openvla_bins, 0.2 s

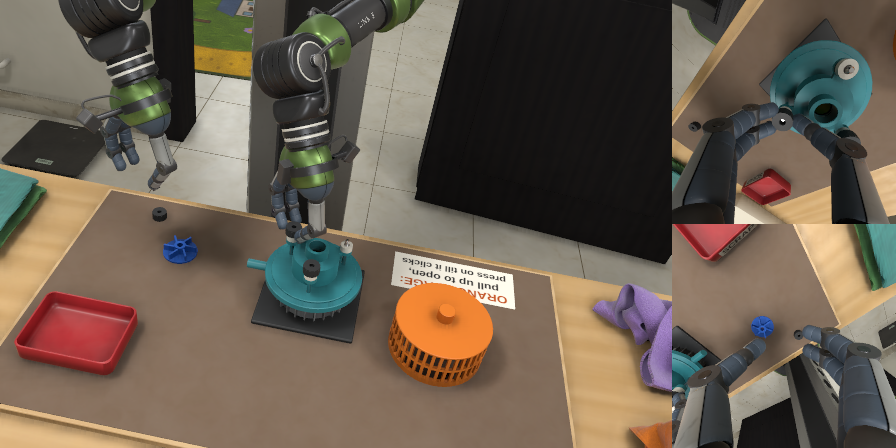R -278 -78 910, -21 69 69, -76 -56 32, 40, tips 0 -29 145, 12 28 147, -12 28 147. L -59 3 923, -19 68 71, 54 68 -51, 15, tips 0 17 145, 12 -15 146, -12 -15 145. Base. Camera 740, 12 -75 -65

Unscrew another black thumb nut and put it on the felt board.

128 128 128 128 128 128 84 128 128 128 128 128 128 128 128 128 128 128 128 138 62 70 0 128 128 128 128 128 128 128 128 128 128 128 128
